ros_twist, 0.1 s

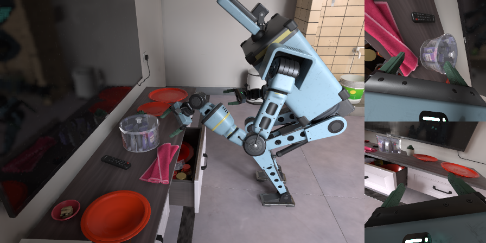R 320 -367 495, 96 27 -7, 27 -88 40, 110. L 629 281 603, 72 -6 -69, 49 -66 57, 101. Base. Camera 404 1343 1182, 13 -88 -46, -99 -13 -3

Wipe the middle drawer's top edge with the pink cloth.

right_twist: {linear: {x: 0.000, y: 0.000, z: 0.000}, angular: {x: 0.00, y: 0.00, z: 0.00}}
right_gripper: {position: 0.110}
left_twist: {linear: {x: 0.024, y: 0.055, z: -0.094}, angular: {x: 0.15, y: 0.56, z: 0.36}}
left_gripper: {position: 0.101}
cmd_vel: {linear: {x: 0.000, y: 0.000}, angular: {z: 0.00}}
